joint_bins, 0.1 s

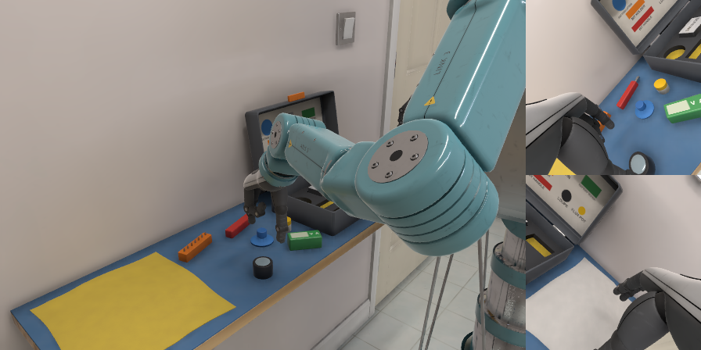R joints -4 53 -16 134 22 -72 45, 368 -289 138, 0 0 -100, 100 0 0, 96, tips 15 -12 123, 21 106 124, 4 106 125. L joints -18 56 -5 125 31 -53 28, 359 337 98, 0 0 -100, -99 15 0, 48, tips 15 -4 125, 15 -89 126, 6 -44 74. Torso joints 396. Base. Camera -137 835 488, 65 -65 -38, -72 -70 -3

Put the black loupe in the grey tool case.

128 128 128 128 128 128 128 255 128 128 128 128 128 128 128 128 128 127 122 128 125 120 127 132 126 128 128 128 128 128 128 128 128 128 128 128 128 128
